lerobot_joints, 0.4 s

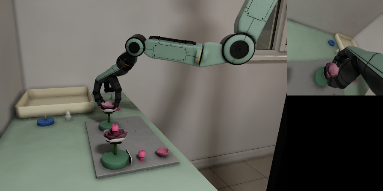R joints 10 12 85 -12 -62 15, 649 -123 126, -3 -4 -100, 91 -41 -1, 54, tips 20 19 149, 31 92 150, 8 92 150, -14 49 77. Torso joints 811. Camera 511 713 387, -1 -96 -26, -100 0 2
{"j1.pos": 10.2, "j2.pos": 11.8, "j3.pos": 84.9, "j4.pos": -11.7, "j5.pos": -62.2, "j6.pos": 15.4, "grip.pos": 47, "thumb_x.pos": 19.9, "thumb_y.pos": 18.6, "thumb_z.pos": 148.5, "index_x.pos": 30.9, "index_y.pos": 91.8, "index_z.pos": 150.1, "middle_x.pos": 8.4, "middle_y.pos": 91.5, "middle_z.pos": 149.9, "ring_x.pos": -13.5, "ring_y.pos": 48.5, "ring_z.pos": 77.5, "t1.pos": 811.0}

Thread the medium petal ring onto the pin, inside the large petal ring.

{"j1.pos": 10.2, "j2.pos": 11.8, "j3.pos": 84.9, "j4.pos": -11.7, "j5.pos": -62.2, "j6.pos": 15.4, "grip.pos": 49, "thumb_x.pos": 19.9, "thumb_y.pos": 17.6, "thumb_z.pos": 148.5, "index_x.pos": 30.9, "index_y.pos": 92.8, "index_z.pos": 150.1, "middle_x.pos": 8.4, "middle_y.pos": 92.5, "middle_z.pos": 149.9, "ring_x.pos": -13.6, "ring_y.pos": 48.5, "ring_z.pos": 78.0, "t1.pos": 811.0}
